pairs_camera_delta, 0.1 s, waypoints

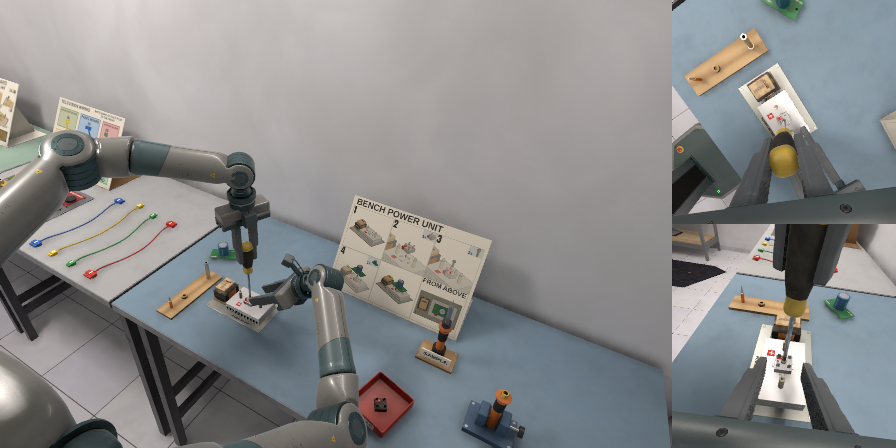R -212 200 1188, -72 24 65, 49 -48 73, 48. L -240 86 1132, -6 81 58, 80 -31 51, 29. Base. Camera 938, 5 -82 -58

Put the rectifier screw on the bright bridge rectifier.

R: position x=+0 y=+0 z=+0 | L: position x=-1 y=+4 z=+4 rotation rx=-0.3 ry=+1.6 rz=+1.2 grip=-10 | base forward=+0 left=-1 turn_left=+0.0
